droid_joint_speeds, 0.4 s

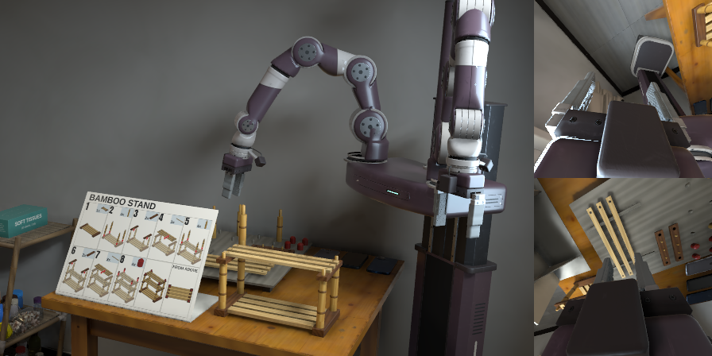R joints 28 14 47 89 -14 21 42, 403 -396 257, 11 -16 -98, -85 -53 -1, 40. L joints 51 1 12 144 0 22 -51, 193 353 332, 1 1 -100, 1 -100 -1, 94. Torso joints 845. Base. Camera 1201 1410 695, -44 -87 -19, -89 44 5

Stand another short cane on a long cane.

[0.49, 0.47, -0.15, -0.41, 0.07, 0.09, -0.14, 0.58, 0.00, 0.00, 0.00, 0.00, 0.00, 0.00, 0.00, 0.00, 0.000, 0.000, 0.000, 0.000]
